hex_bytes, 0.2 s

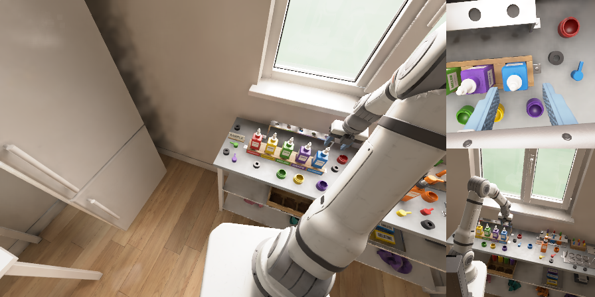R 462 564 462, 6 99 16, 93 0 -36, 53. Base. Camera 750, 0 79 62, 100 0 0

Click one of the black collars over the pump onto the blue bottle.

716ADE83E7FE7CB7FE840800800800
